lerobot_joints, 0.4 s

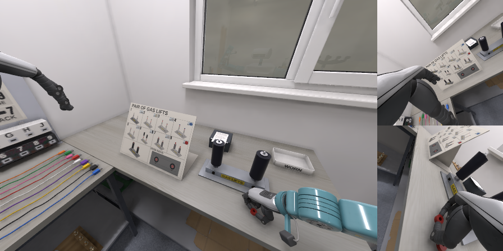R joints 97 54 -105 118 -130 42 -137, 511 -161 2, 0 0 -100, 78 62 0, 8, tips 17 30 107, 18 61 108, 6 44 68. L joints 156 79 -81 118 104 -109 41, 380 364 398, 0 0 -100, -100 0 0, 96, tips 15 12 123, 21 -106 124, 4 -106 125. Torso joints 173. Base. Head 12 29. Camera 218 19 501, 86 18 -48, 21 -98 0
{"right_j1.pos": 96.9, "right_j2.pos": 54.3, "right_j3.pos": -105.4, "right_j4.pos": 118.2, "right_j5.pos": -130.3, "right_j6.pos": 42.5, "right_j7.pos": -137.3, "right_grip.pos": 8, "right_thumb_x.pos": 16.9, "right_thumb_y.pos": 29.6, "right_thumb_z.pos": 106.6, "right_index_x.pos": 18.0, "right_index_y.pos": 60.7, "right_index_z.pos": 108.0, "right_middle_x.pos": 6.3, "right_middle_y.pos": 43.7, "right_middle_z.pos": 67.8, "left_j1.pos": 156.3, "left_j2.pos": 79.2, "left_j3.pos": -81.4, "left_j4.pos": 118.1, "left_j5.pos": 103.7, "left_j6.pos": -108.6, "left_j7.pos": 41.4, "left_grip.pos": 100, "left_thumb_x.pos": 15.1, "left_thumb_y.pos": 12.0, "left_thumb_z.pos": 123.1, "left_index_x.pos": 21.2, "left_index_y.pos": -105.6, "left_index_z.pos": 124.2, "left_middle_x.pos": 4.1, "left_middle_y.pos": -106.2, "left_middle_z.pos": 125.3, "t1.pos": 172.8, "forward.pos": 0.0, "left.pos": 0.0, "turn_left.pos": 0.0, "pan.pos": 11.9, "tilt.pos": 28.9}

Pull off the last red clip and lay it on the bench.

{"right_j1.pos": 96.4, "right_j2.pos": 54.1, "right_j3.pos": -105.4, "right_j4.pos": 117.9, "right_j5.pos": -131.1, "right_j6.pos": 42.2, "right_j7.pos": -137.0, "right_grip.pos": 6, "right_thumb_x.pos": 16.9, "right_thumb_y.pos": 31.0, "right_thumb_z.pos": 105.4, "right_index_x.pos": 18.0, "right_index_y.pos": 58.7, "right_index_z.pos": 107.0, "right_middle_x.pos": 6.3, "right_middle_y.pos": 43.7, "right_middle_z.pos": 68.0, "left_j1.pos": 156.3, "left_j2.pos": 79.2, "left_j3.pos": -81.4, "left_j4.pos": 118.2, "left_j5.pos": 103.7, "left_j6.pos": -108.6, "left_j7.pos": 41.4, "left_grip.pos": 100, "left_thumb_x.pos": 15.1, "left_thumb_y.pos": 12.0, "left_thumb_z.pos": 123.1, "left_index_x.pos": 21.2, "left_index_y.pos": -105.6, "left_index_z.pos": 124.2, "left_middle_x.pos": 4.1, "left_middle_y.pos": -106.2, "left_middle_z.pos": 125.3, "t1.pos": 172.8, "forward.pos": 0.0, "left.pos": 0.0, "turn_left.pos": 0.0, "pan.pos": 11.9, "tilt.pos": 28.9}
